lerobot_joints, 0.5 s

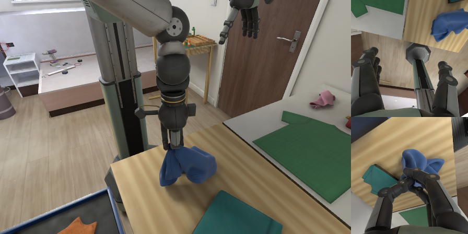R joints 96 17 -125 79 -58 11 2, 590 -131 204, 1 0 -100, -88 47 -1, 0, tips 0 -1 141, 23 -4 142, 0 17 148, -23 2 143. L joints 128 41 -121 116 -74 23 -110, 483 223 432, 0 0 -100, 0 -100 0, 126, tips 0 76 145, 23 -74 147, 0 -74 147, -23 -74 147. Torso joints 922. Base. Camera 910 -364 594, -65 48 -59, 60 80 0
{"right_j1.pos": 96.2, "right_j2.pos": 16.7, "right_j3.pos": -125.3, "right_j4.pos": 79.5, "right_j5.pos": -57.8, "right_j6.pos": 10.9, "right_j7.pos": 2.2, "right_grip.pos": 0, "right_thumb_x.pos": 0.0, "right_thumb_y.pos": -0.6, "right_thumb_z.pos": 141.3, "right_index_x.pos": 23.0, "right_index_y.pos": -4.0, "right_index_z.pos": 141.6, "right_middle_x.pos": 0.0, "right_middle_y.pos": 16.6, "right_middle_z.pos": 148.2, "right_ring_x.pos": -23.0, "right_ring_y.pos": 1.9, "right_ring_z.pos": 143.3, "left_j1.pos": 128.2, "left_j2.pos": 41.3, "left_j3.pos": -120.9, "left_j4.pos": 115.5, "left_j5.pos": -74.3, "left_j6.pos": 23.2, "left_j7.pos": -110.2, "left_grip.pos": 100, "left_thumb_x.pos": 0.0, "left_thumb_y.pos": 75.7, "left_thumb_z.pos": 144.9, "left_index_x.pos": 23.0, "left_index_y.pos": -74.0, "left_index_z.pos": 146.6, "left_middle_x.pos": 0.0, "left_middle_y.pos": -74.0, "left_middle_z.pos": 146.6, "left_ring_x.pos": -23.0, "left_ring_y.pos": -74.0, "left_ring_z.pos": 146.6, "t1.pos": 922.1, "forward.pos": 0.0, "left.pos": 0.0, "turn_left.pos": 0.0}

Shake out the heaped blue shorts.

{"right_j1.pos": 105.8, "right_j2.pos": 20.0, "right_j3.pos": -121.4, "right_j4.pos": 90.9, "right_j5.pos": -63.8, "right_j6.pos": 13.7, "right_j7.pos": 0.1, "right_grip.pos": 0, "right_thumb_x.pos": 0.0, "right_thumb_y.pos": 11.2, "right_thumb_z.pos": 134.0, "right_index_x.pos": 23.0, "right_index_y.pos": -4.1, "right_index_z.pos": 141.7, "right_middle_x.pos": 0.0, "right_middle_y.pos": -2.6, "right_middle_z.pos": 141.0, "right_ring_x.pos": -23.0, "right_ring_y.pos": -1.0, "right_ring_z.pos": 142.0, "left_j1.pos": 128.2, "left_j2.pos": 41.3, "left_j3.pos": -120.9, "left_j4.pos": 115.5, "left_j5.pos": -74.3, "left_j6.pos": 23.2, "left_j7.pos": -110.2, "left_grip.pos": 100, "left_thumb_x.pos": 0.0, "left_thumb_y.pos": 75.7, "left_thumb_z.pos": 144.9, "left_index_x.pos": 23.0, "left_index_y.pos": -74.0, "left_index_z.pos": 146.6, "left_middle_x.pos": 0.0, "left_middle_y.pos": -74.0, "left_middle_z.pos": 146.6, "left_ring_x.pos": -23.0, "left_ring_y.pos": -74.0, "left_ring_z.pos": 146.6, "t1.pos": 922.2, "forward.pos": 0.0, "left.pos": -0.2, "turn_left.pos": 0.0}
